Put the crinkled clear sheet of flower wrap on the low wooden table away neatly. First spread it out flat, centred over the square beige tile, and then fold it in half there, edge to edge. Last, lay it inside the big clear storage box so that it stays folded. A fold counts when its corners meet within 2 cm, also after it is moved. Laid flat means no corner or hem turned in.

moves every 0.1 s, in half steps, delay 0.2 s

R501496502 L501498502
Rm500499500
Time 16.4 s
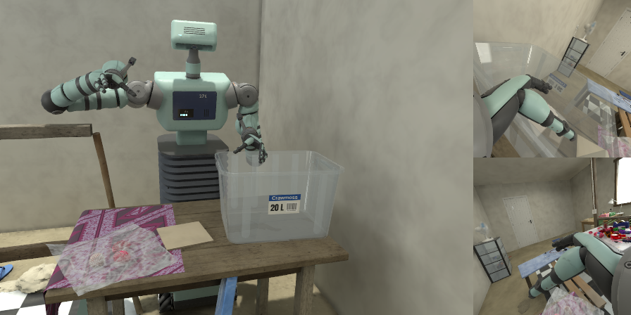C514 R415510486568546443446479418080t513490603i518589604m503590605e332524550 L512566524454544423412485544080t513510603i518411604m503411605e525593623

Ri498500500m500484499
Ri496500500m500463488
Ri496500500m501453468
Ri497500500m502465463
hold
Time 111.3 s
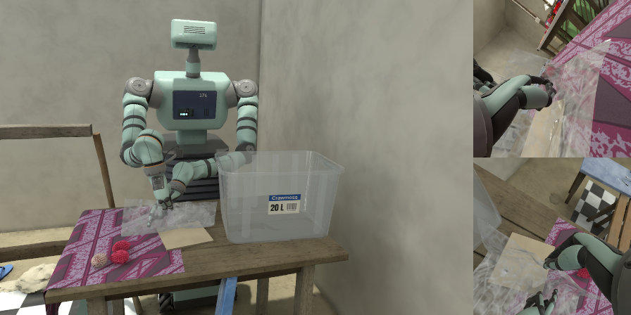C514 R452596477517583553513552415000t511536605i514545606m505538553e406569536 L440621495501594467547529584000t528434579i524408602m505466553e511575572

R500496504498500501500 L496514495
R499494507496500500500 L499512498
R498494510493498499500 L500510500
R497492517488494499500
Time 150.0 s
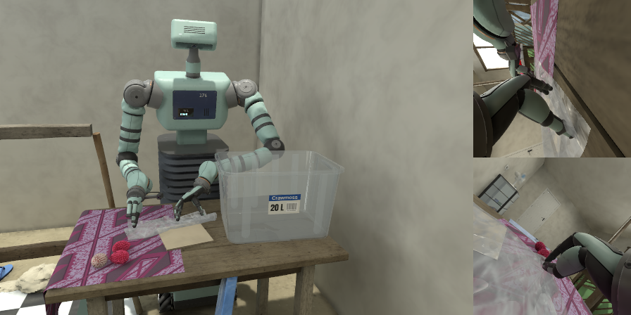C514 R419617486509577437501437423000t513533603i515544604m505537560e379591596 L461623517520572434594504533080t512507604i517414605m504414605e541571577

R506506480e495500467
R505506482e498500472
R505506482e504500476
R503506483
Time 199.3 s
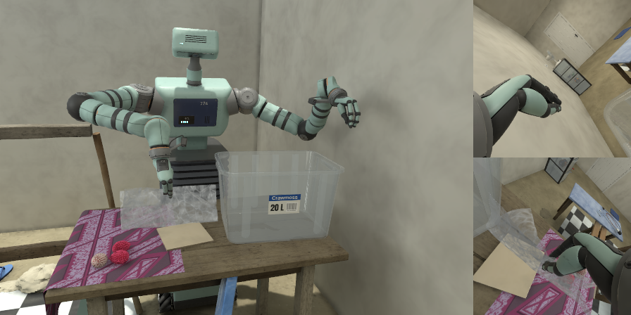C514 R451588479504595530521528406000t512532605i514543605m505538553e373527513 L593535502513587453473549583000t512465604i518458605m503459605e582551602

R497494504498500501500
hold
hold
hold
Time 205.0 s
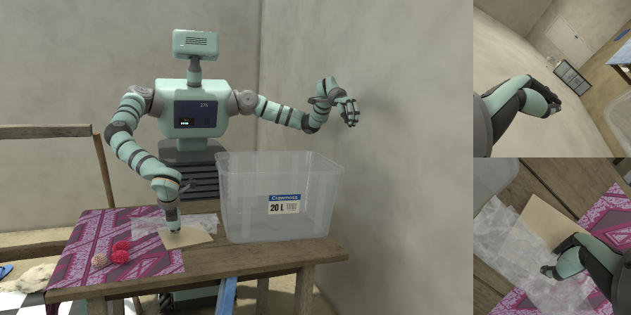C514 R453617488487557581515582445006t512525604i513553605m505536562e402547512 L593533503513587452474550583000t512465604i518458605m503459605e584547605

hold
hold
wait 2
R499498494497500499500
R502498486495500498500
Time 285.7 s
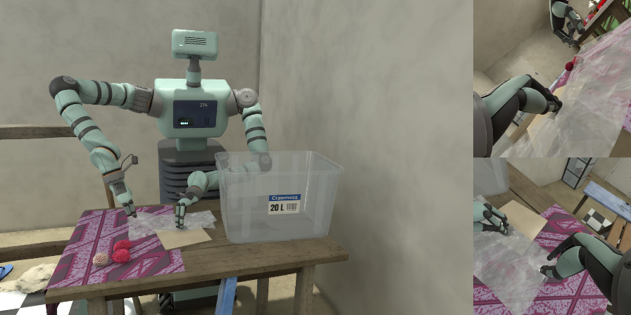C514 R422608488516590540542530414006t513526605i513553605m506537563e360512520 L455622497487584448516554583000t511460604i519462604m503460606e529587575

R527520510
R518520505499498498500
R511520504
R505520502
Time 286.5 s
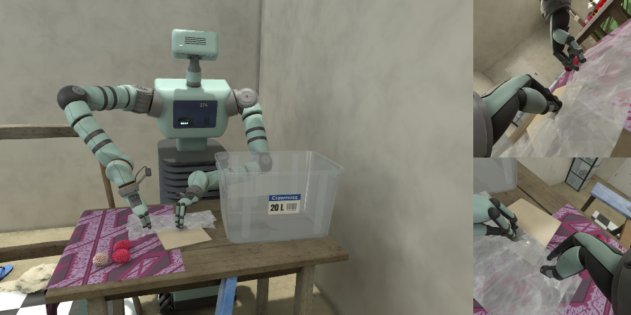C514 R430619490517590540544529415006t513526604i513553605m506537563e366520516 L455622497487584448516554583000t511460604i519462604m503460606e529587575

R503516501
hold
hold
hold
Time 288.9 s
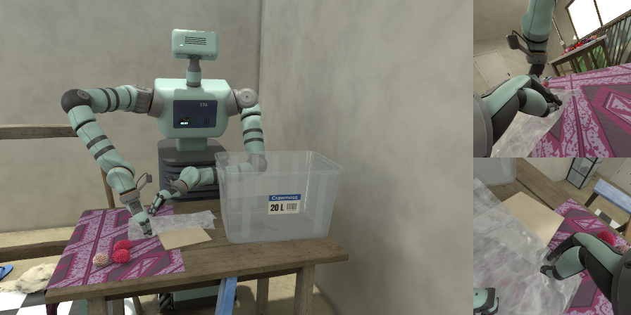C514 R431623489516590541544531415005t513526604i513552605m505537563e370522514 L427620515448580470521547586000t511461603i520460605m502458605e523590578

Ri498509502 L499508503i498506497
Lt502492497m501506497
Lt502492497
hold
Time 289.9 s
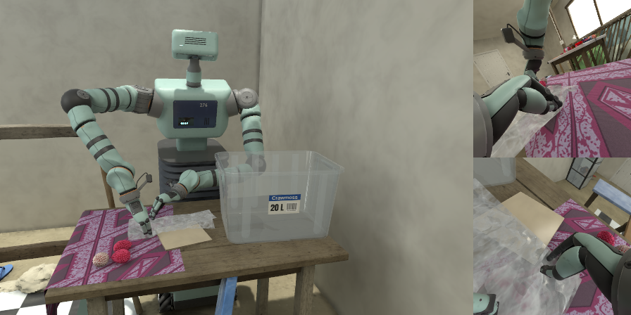C514 R431623489516590541544531415006t513526604i513552605m505537563e370522514 L427622515448580470521547586000t511460603i519462604m504459606e523590578

hold
hold
hold
hold
Ri498511501
hold
hold
Ri498511502
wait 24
Ri498511502
hold
hold
hold
hold
hold
hold
Ri499512501
hold
hold
Ri498512502
hold
hold
L500488500
L499478498
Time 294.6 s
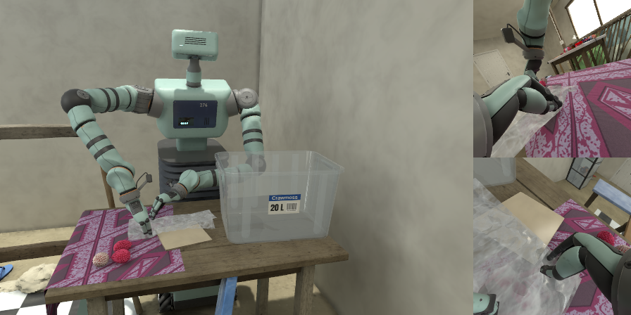C514 R431622489516590541544530415006t513526604i513553606m505537563e370521514 L427622515448580470521547586000t511460603i519462604m504459606e523590578

L490468493
L482462489501500497500
L469472486502500495500
Ri498511501 L462490485503500492500e460482470
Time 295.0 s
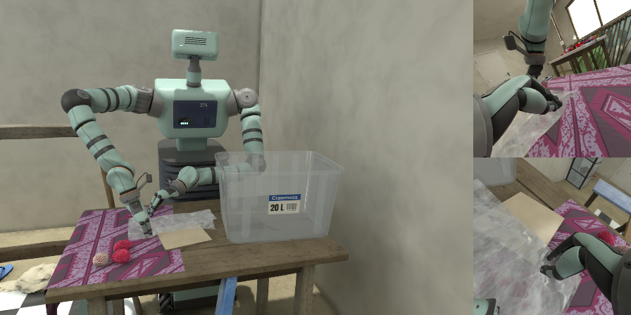C514 R431622489516590541544530415006t513526604i513553606m505537563e370521514 L425616514448580470521546586000t511460603i519462604m504459606e521588575

L471506489t501503501i499496501m500499499e467488480
L485516496501500497500t500504501
L497520499t501499500i499501500m500502499
L501520502t503494499i499506498m500507498
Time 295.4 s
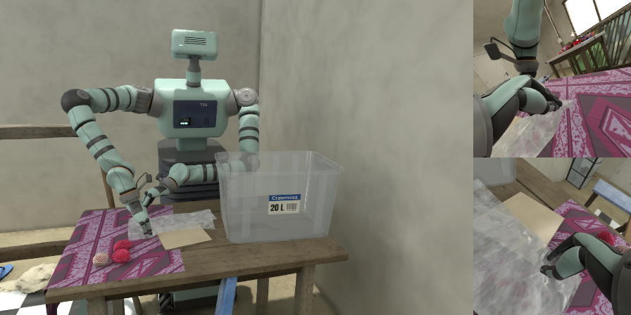C514 R431623489516590541544530415006t513526604i513553605m505537563e370522514 L419617511452583471523544587000t511461604i518461604m503458606e515586571

L501520502t503491497i498508496m500508497
R499500503 L500518500
R497492504 L500510500
R495482503503500501500 Lm502506497
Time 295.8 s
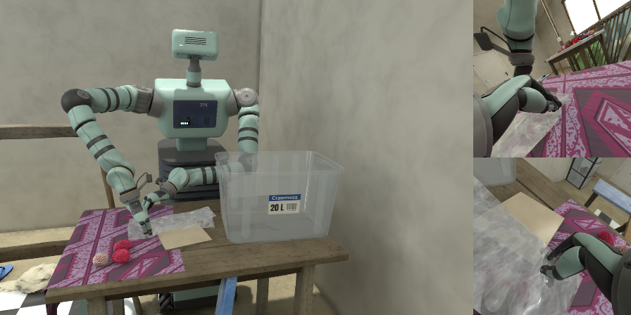C514 R431622489516590541544530415006t513526604i513554605m505537563e370521514 L418622511452583471523544587000t509460604i516462604m502460606e513587573

R484470499i499507501 L501502502i501507497
R474466497503500501500i500501500
R462476494501500502500i501493499
R455490493i501491499 Lt504491497
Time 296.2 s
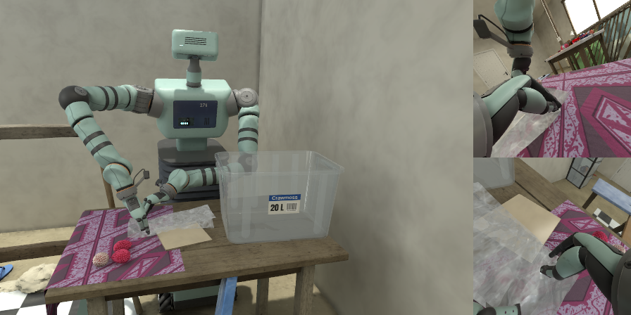C514 R427618488516589542544532416011t513526604i511563607m506537563e366518516 L419622511452583471523544587000t510460604i517462604m502459606e513588573

R466504494i501492499
R483512497
R493518499
R499518498
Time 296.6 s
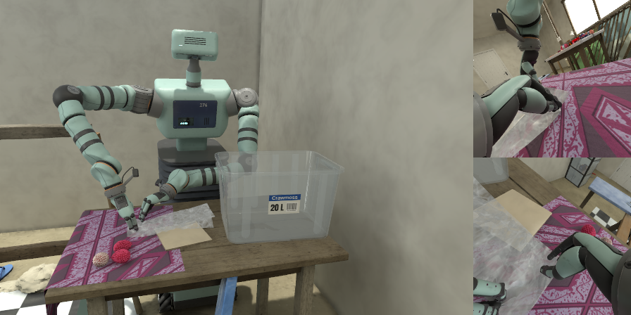C514 R420618486515589542543532416007t513526604i513554606m506537563e361519519 L418622511452583471523544587000t510460604i518463604m503459606e513588573

R500518500
R500514500
R503508501
hold
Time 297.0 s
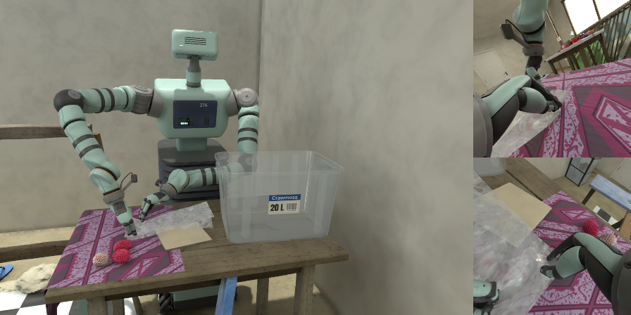C514 R419622486515589542543532416006t513526605i513552605m506537563e362522518 L418622511452583471523544587000t510460604i518463604m503459606e513588573

hold
Ri499503501
Ri499504501
Ri499505501
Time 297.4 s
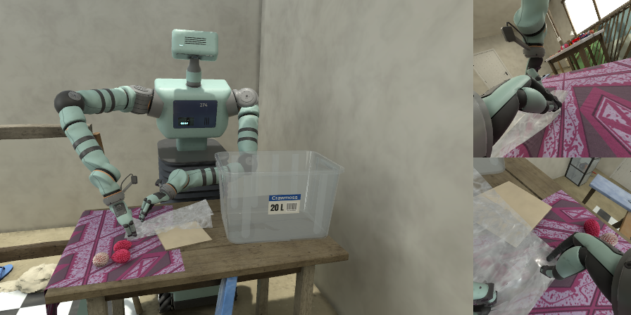C514 R420623486515589542543532416005t513526604i513551604m506537563e362523518 L418622511452583471523544587000t510460604i518463604m503459607e513588573

hold
Ri499506501
hold
Ri499506501
Ri499507501
hold
Ri499507501
Ri499508502
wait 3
Ri498509502
hold
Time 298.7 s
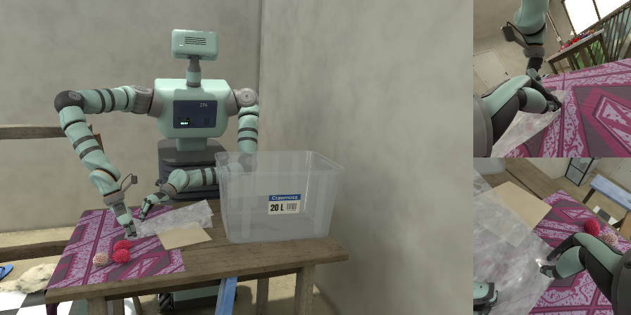C514 R419623486515589542543532416005t513526604i513551605m505537563e362523518 L418622511452583471523544587000t510460604i518463604m503459607e513588573

hold
hold
Ri498510502
hold
hold
Ri498511501
hold
hold
Ri498511502
Ri498512502
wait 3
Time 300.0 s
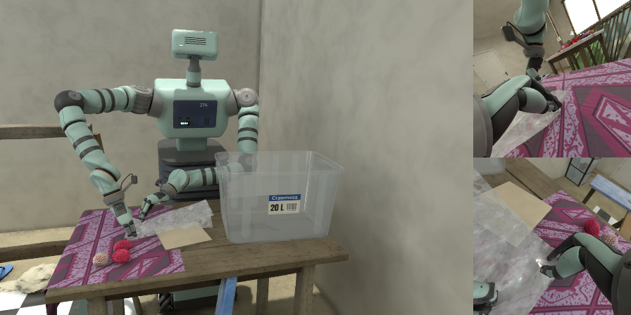C514 R419623486515589542543532416006t513526604i513552605m505537563e362523518 L418622511452583471523544587000t510460604i518463604m503459607e513588573

Ri498512502
hold
Ri498513502
hold
hold
hold
hold
hold
Ri498514501
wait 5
Ri498513502
hold
hold
hold
hold
Ri498514503
hold
Ri498514502
hold
hold
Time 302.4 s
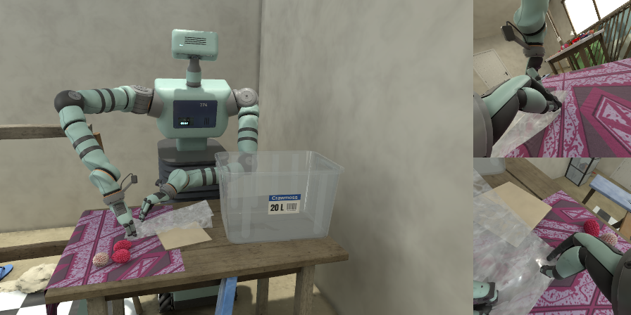C514 R419622486515589542543532416005t513526604i513552606m505537563e362523518 L418622511452583471523544587000t510460604i518463604m503459607e513588573

hold
Ri498515501
hold
Ri498515501
hold
hold
Ri498515502
hold
hold
hold
hold
hold
hold
hold
hold
hold
hold
hold
hold
hold
Ri497514502
hold
hold
hold
hold
hold
hold
Ri498515501
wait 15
Ri497515501
hold
hold
hold
hold
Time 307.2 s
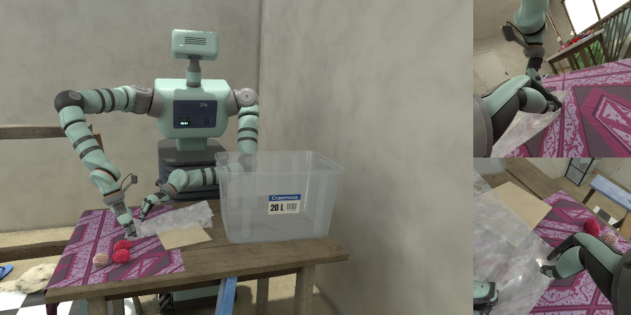C514 R420623486515589542543532416006t513526604i513553605m505537563e362523518 L418622511452583471523544587000t510460604i518463604m503459607e513588573

hold
R502492504
R502484504
R499476507i498511501
R494472516i499504501
R486472522i501494500
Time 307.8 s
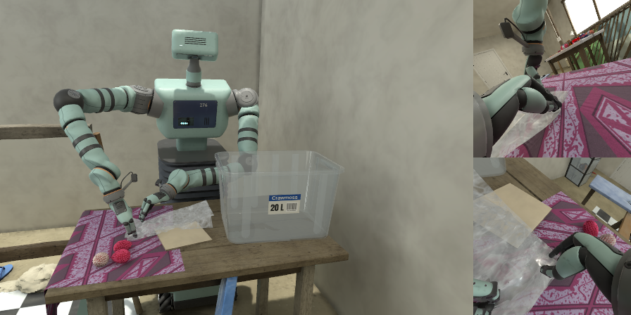C514 R419620486515589542543532416012t513526604i511566606m506537563e361521519 L418622511452583471523544587000t510460604i518463604m503459606e513588573

R480476529i502488499e482478513
R481480526i502488498e485482511
R487486519i501492499
R494492511
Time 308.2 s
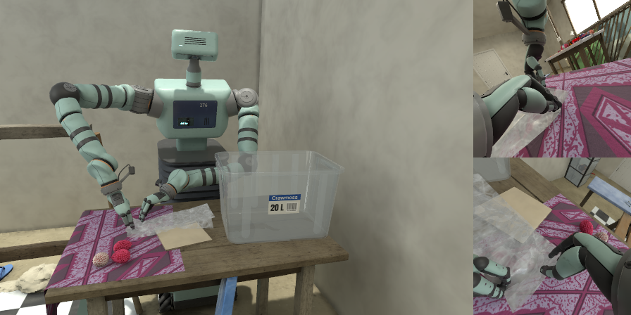C514 R415615491515590542543532416008t513526604i513556606m506537563e357515522 L418622511452583471523544587000t510460604i518463604m503459606e513588573

hold
hold
hold
hold
hold
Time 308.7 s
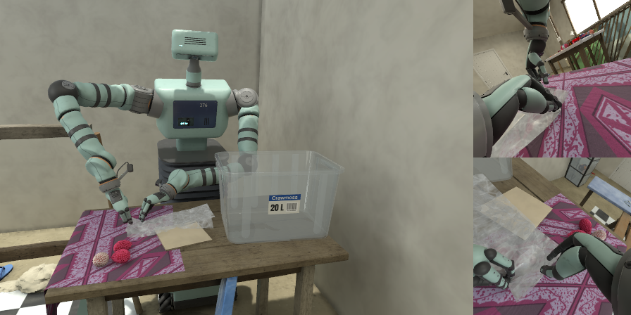C514 R414615492515589542543532416006t513526604i513553606m506537563e356515523 L418622511452583471523544587000t510460604i518463604m503459606e513588573

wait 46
R500496500503504501500
R499494498503508501500t500498500i500501500
R496492495505514502500
R494490492509522505500t500498500i500502500
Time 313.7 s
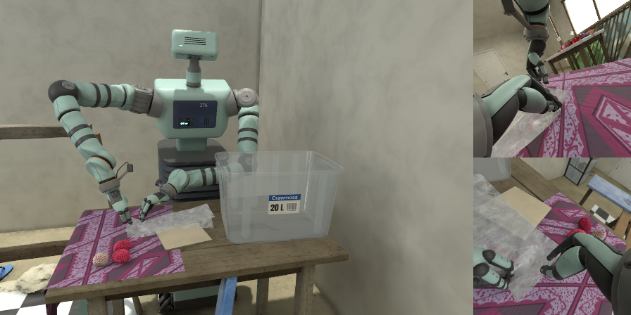C514 R414614492516589543541534415006t513526604i513553606m506537563e356515523 L418622511452583471523544587000t510460604i518463604m503459606e513588573

R492488488513528505500t500498500i500503500
R491490486513532505500
R492490484513532505500t500497500i500503500
R495492485515532504500t500498500
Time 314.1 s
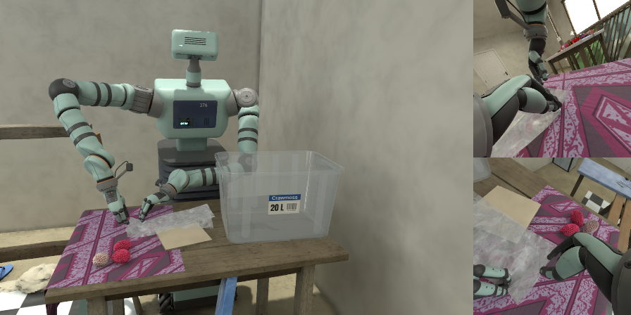C514 R412613489523585547522542412010t512523604i513556606m506537563e357513522 L418622511452583471523544587000t510460604i518463604m503459606e513588573

R497496484517532503500t500497500i499503500
R500500485516532501500
R502504486516532501500t501497500i500503500
R501506484517532499500t500498500i500501500
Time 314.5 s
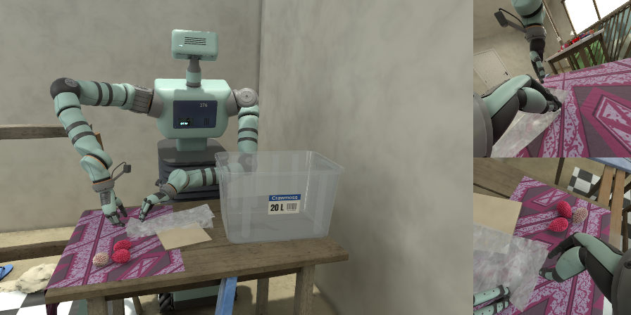C514 R412612485531581550502552415014t512521604i513558606m506537563e358513521 L418622511452583471523544587000t510460604i518463604m503459606e513588573

R503506483517532499500t500497500i500503500
R504508485517532499500t500498500i500502500
R505510487514528498500t500497500i500503500e521514488
R507510488513524499500t500497500e521516488
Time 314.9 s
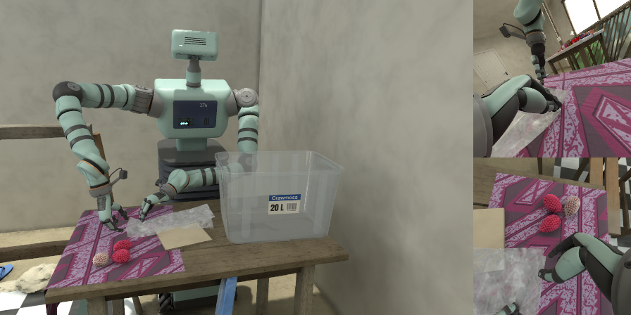C514 R413614481546572551480565426018t513518604i513561606m506537563e362516518 L418622511452583471523544587000t510460604i518463604m503459606e513588573

R509510491509520500500e515522491
R509512496506514499500
R509512500
R511512504
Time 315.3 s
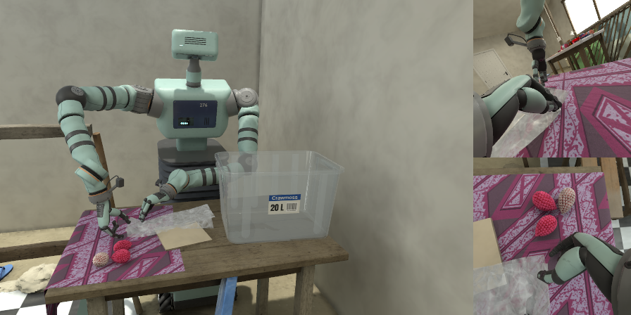C514 R415617478555568549471570435022t512515604i513563606m505537563e365520517 L418622511452583471523544587000t510460604i518463604m503459606e513588573

R511506506e504514498
R511500506
hold
Ri500501500
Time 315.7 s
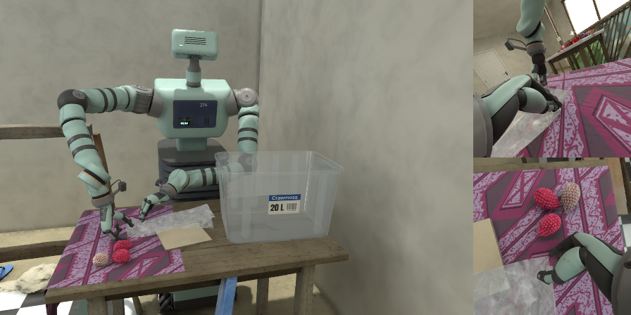C514 R417620479555568549470571436022t512515604i513563606m505537563e366522516 L418622511452583471523544587000t510460604i518463604m503459606e513588573

hold
hold
hold
hold
hold
hold
Ri500501499
hold
hold
hold
Ri500500501
hold
hold
hold
hold
hold
hold
hold
hold
Ri500500499
hold
hold
hold
Ri500500501
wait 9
R503496507498496501500
R506494513496490500500
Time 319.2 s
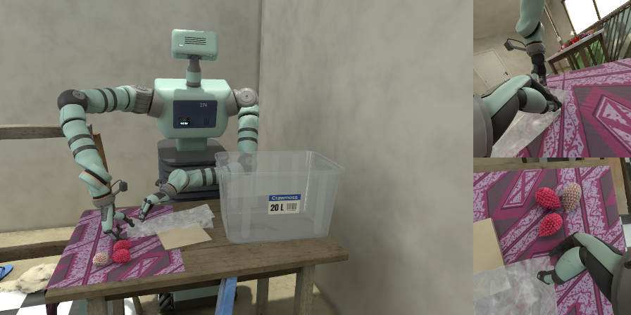C514 R417620479555568549471571436022t512515604i513563606m505537563e366522516 L418622511452583471523544587000t510460604i518463604m503459606e513588573

R504496514495486498500
R505496511495482498500
R504496509494480496500
R504496509494480496500t500502500i500498500
